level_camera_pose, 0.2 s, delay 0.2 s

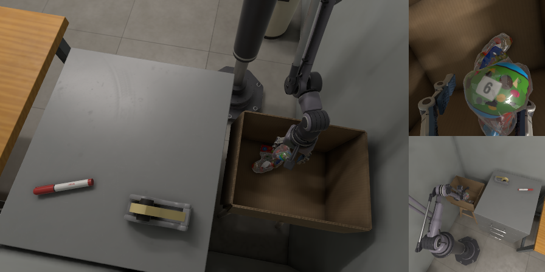R 296 768 203, 6 99 -8, -86 9 51, 71. Camera 1357, 3 95 32, 100 -3 0
R574692301506599492414509551071

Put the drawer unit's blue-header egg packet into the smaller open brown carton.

R576688303509600496404510527071
